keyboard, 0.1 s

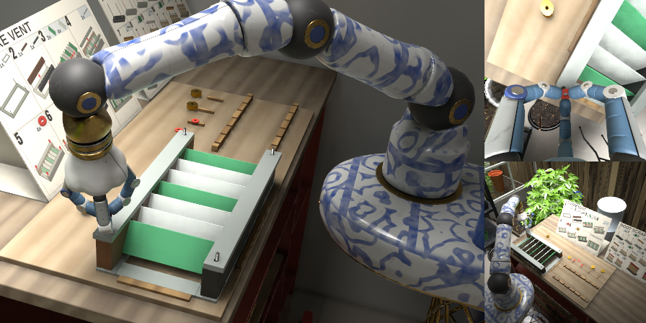R -154 599 810, 7 97 24, 96 0 -28, 12, tips 0 -14 132, 12 7 132, -12 7 132. Camera 707, 5 51 86, 100 -9 0

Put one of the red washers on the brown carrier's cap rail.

> a1 f3 x12 index -1 0 0
